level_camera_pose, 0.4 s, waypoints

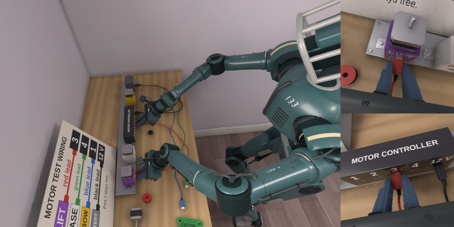R -175 891 676, -70 71 -7, -10 0 99, 17. L -145 890 402, -61 79 -6, -10 -1 99, 17. Base. Camera 936, -2 77 64, 100 2 0
R456723419430571493490500599017 L464723350439579494490499599017 B500500500

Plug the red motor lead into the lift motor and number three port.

R453723419429570493490500599000 L460723350438578494490499599000
